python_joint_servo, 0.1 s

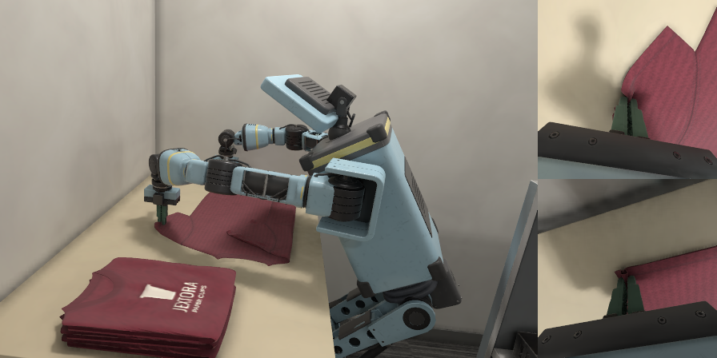R joints 122 35 -102 49 -83 81 -88, 671 -372 15, 1 0 -100, -98 -21 -1, 4. L joints 123 4 -106 36 -76 81 -47, 688 118 15, 1 0 -100, -98 -21 -1, 3. Torso joints 335. Base. Camera -11 1232 617, 27 -91 -31, -95 -31 9
right.servo_j([2.137, 0.604, -1.773, 0.861, -1.442, 1.421, -1.535])
right.gripper.move(0.004)
left.servo_j([2.144, 0.078, -1.854, 0.636, -1.334, 1.409, -0.819])
left.gripper.move(0.003)
torso.move(0.335)
base.move(0.000, 0.000, 0.000)

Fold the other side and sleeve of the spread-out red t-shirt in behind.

right.servo_j([2.145, 0.608, -1.772, 0.868, -1.441, 1.428, -1.532])
right.gripper.move(0.006)
left.servo_j([2.162, 0.086, -1.849, 0.655, -1.331, 1.422, -0.808])
